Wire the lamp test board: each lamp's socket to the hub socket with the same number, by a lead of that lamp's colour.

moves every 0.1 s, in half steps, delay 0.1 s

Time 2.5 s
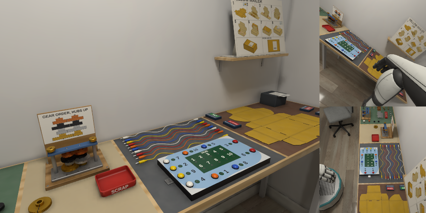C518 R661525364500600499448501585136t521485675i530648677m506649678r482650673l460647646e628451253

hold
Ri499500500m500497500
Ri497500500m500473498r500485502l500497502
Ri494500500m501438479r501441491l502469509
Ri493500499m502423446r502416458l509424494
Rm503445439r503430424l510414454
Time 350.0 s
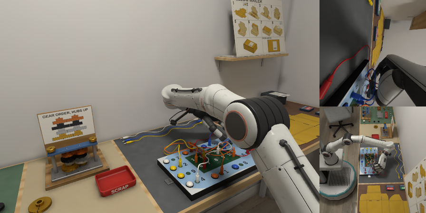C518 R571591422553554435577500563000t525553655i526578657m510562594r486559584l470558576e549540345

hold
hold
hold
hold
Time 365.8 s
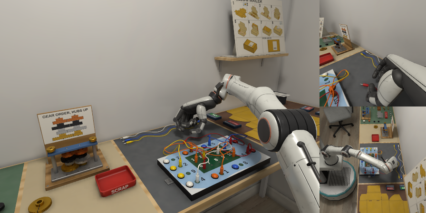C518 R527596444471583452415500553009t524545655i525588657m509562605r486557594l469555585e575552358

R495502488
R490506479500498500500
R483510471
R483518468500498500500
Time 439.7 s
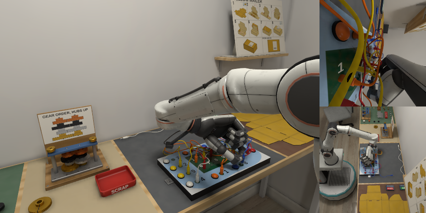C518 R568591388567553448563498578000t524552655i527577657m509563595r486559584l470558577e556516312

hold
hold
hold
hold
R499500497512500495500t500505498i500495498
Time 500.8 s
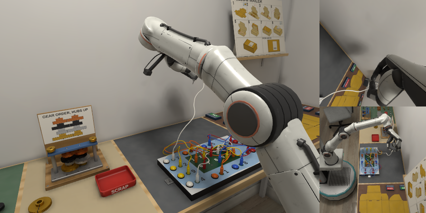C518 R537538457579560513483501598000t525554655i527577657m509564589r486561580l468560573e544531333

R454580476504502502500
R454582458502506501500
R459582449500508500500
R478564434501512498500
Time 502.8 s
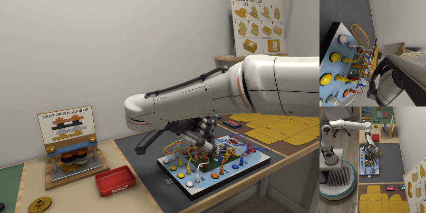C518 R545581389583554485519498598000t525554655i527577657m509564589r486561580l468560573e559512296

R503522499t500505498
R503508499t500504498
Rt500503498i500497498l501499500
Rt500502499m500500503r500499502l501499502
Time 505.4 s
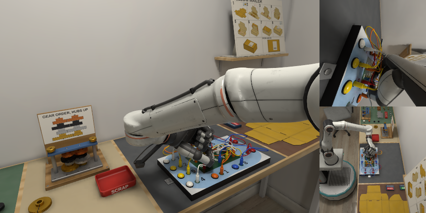C518 R544592389583554483519502598000t524553655i526578657m509562593r486559583l469558576e555513300

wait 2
R501500498
hold
R500500500
R500500500
hold
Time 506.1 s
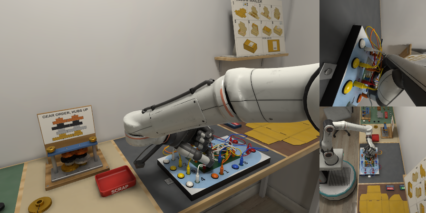C518 R544592389583554483519502598000t524553655i526578657m509562594r486559583l469558576e555513300

hold
R500500496516500499500t501503498i501496498m500500501
R501502494528500499500t501506497i501494497
R501504494521500499500t502510496i502490495m500501500
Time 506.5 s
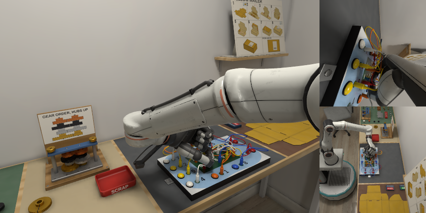C518 R544592389583554485519497598000t524553655i526578657m509562594r486559584l469558576e555513300

R502508496t502513494i503487493m500501498r500501498l501501499
R503512499t502515493i503485492m500501497r500501497l500501498
R503510499t503516492i503484491m500501497l500501497
R501508498t503515492m500501497r499501498
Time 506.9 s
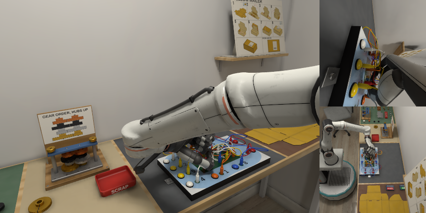C518 R544593389583555491519488597000t524554654i527578657m509563592r486560582l469559575e555513299

Rr499501498
hold
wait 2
R499502497t503513494i501485491m500499501r500500501l500500501
R499500497t502505496i500492494m500498507r501497504l501498505
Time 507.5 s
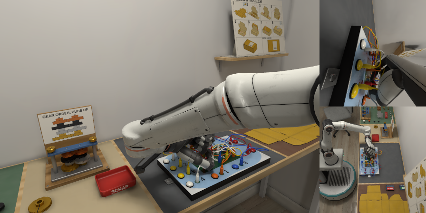C518 R544594389582556490520488597000t524555654i529578658m509564589r485561580l469559572e555513299

R499500497t501497500i498501498m500499508r500499507l502497510
R499500497t499494500i496506499m500498512r500498508l501498506
R503492499t500494501i497507500m499499510
R505488498500498500500t500494501i498507500r500500503l500500502
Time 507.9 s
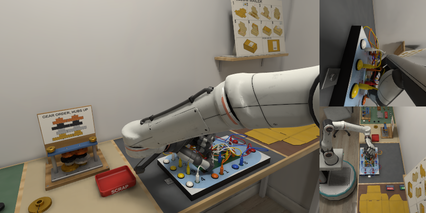C518 R544594389583555490520489597000t524553654i528580656m509562598r486559587l470556581e555513299

R508490497501498503500i498502500m500501503r500500503
R511492497t500499500i499500500r500500503l501500502
Rt500501500r500500503l501500502
R503498499r500499502
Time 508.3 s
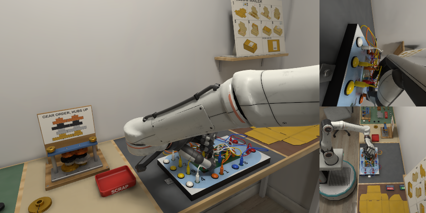C518 R545592389582556491519488598005t524547655i525586657m509562605r486558591l469556582e557512297

Ri500499500r500499502l500499502
Rt500505500i501495500
hold
Ri501495500l501500500
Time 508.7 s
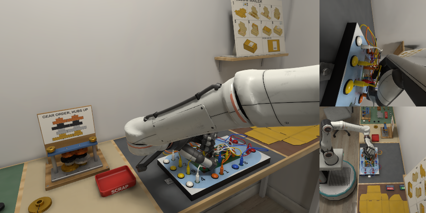C518 R545591389582556491519489598000t524551655i526583657m509562605r486557594l469555585e558512297

Rt500503500i500495500
Rt500503500i500495500
Rt500499500i500499500
Rt501504498i501495497m500500498r500500498l500500499
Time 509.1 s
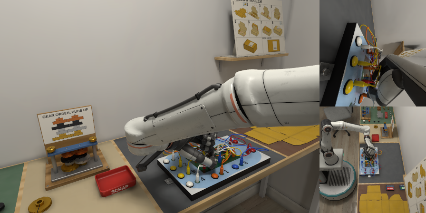C518 R545591389582556491519488598000t524554655i526579658m509562605r486557594l470555585e558512297

Rt501509495i502490494m500499495r500500496l501500496
Rt502513494i503487493r500500496
Ri502488494m500500495r500500496l501501496
R503502499m500500495r500500496l501501496
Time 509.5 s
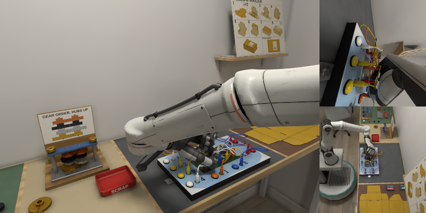C518 R545591389582556491519488598000t524555654i527577656m509561601r486557590l470556581e558512297

R503506499r500500496
R503510499m500500496r500501496l500501497
R504514497m500500496r500501496l500501497
R505516496
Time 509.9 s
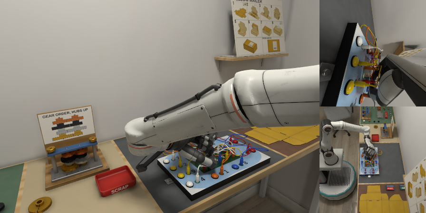C518 R545592389582556491519488598000t523555654i526577656m509562595r486557585l470557577e557512297

R505514496m500500496r499501496l500501497
R505514496
Rm500501497r499502498l500501498
hold
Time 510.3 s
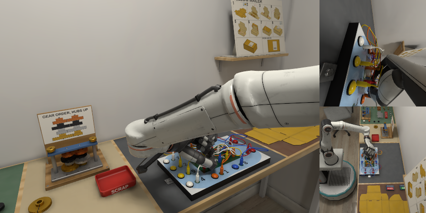C518 R545593389582557492518488598000t522556653i526578656m510562590r486558581l469558573e557512297

Rm500502499r500502499l500501499
hold
Rr500502499
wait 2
R506508497t503508496i502490495
R506504497t503508497i502491496
R505502496t503504498i501495497m500500503r500499502l501499502
R505500496t502497500i500502499m500498508r500497509l501498503
Rt501493501i499507500m499496512r500498507l501497510
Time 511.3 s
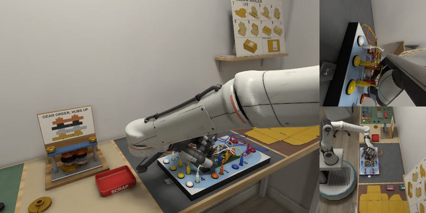C518 R545593389582557491519488598000t523556653i526578656m510563591r486560581l469559573e558512297

R504500497t501492502i499507501r500498510l501498506
R497494501t500493501i499507501m500498505r500499507
R490484502t500495501i499502501m500501503r500498504l500500502
R483464502r500500502
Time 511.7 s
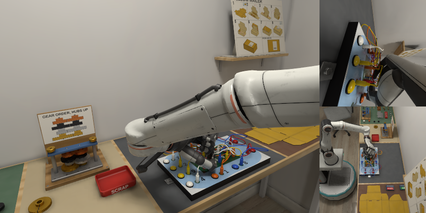C518 R545592389582556491519489598004t524547655i525586656m509559602r486557592l470556581e558512297

R480444503499500502500t500498500i500501500m500501502l500500502
R486430502499500506500t500494499i499507499m500501502l501500502
R496424500500500509500t500490500i499511499m500501502
R501420503500498518500i499509500l501499502
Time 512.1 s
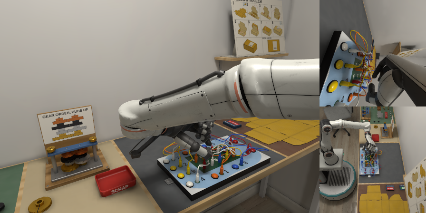C518 R541579389580559491519489598012t524542654i525591656m509561604r486557594l470556583e559512295

R500424504499498529500m500501501
R499428506498498535500
R498438508498498535500
R500448509499498536500
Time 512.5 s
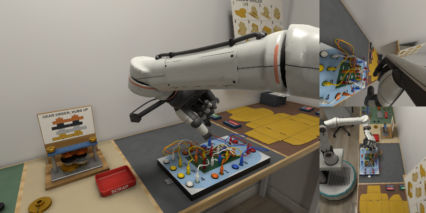C518 R540565390566575491519495598023t524535655i524598657m509562606r486557594l470555585e566510290

R499458506499498533500
R500474504501500525500
R501490503501500516500
R501498498
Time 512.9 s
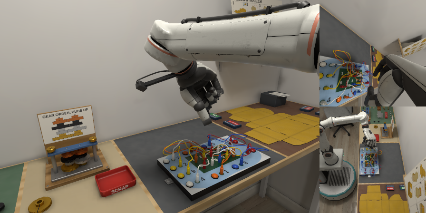C518 R538558392549587490519500598023t524535655i524598657m509562606r486557594l470555585e570510286

R501498498
hold
hold
hold
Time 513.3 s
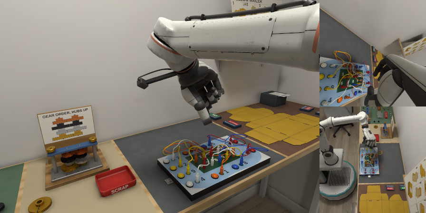C518 R538558392547588491519500598023t524535655i524598657m509562606r486557594l470555585e571510285

hold
hold
hold
hold
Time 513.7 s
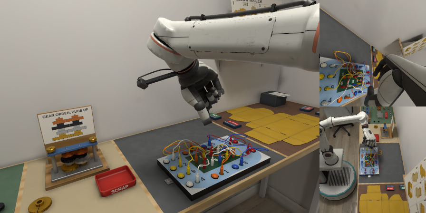C518 R538558392547588491519500598023t524535655i524598657m509562606r486557594l470555585e571510285

hold
hold
hold
hold
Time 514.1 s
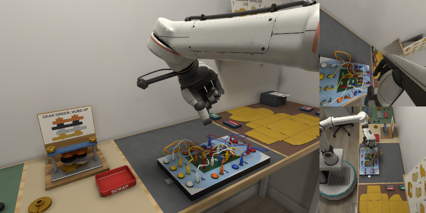C518 R538558392547588491519500598023t524535655i524598657m509562606r486557594l470555585e571510285

done
